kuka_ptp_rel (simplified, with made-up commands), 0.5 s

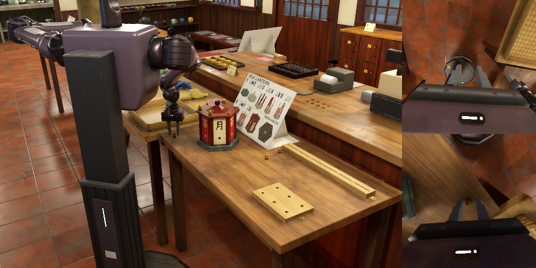R joints 74 -8 -123 41 -58 11 -42, 536 4 28, -1 0 -100, -16 99 0, 32. L joints 124 72 -124 114 -85 9 1, 413 350 295, 0 -1 -100, 78 -63 0, 36. Torso joints 830. Base. Camera -1116 -697 826, 86 29 -41, 30 -95 -4

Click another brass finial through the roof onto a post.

R: PTP_REL {A1 0.01, A2 0.37, A3 0.16, A4 0.28, A5 0.35, A6 0.08, A7 -0.16}
R: GRIP(6.1)
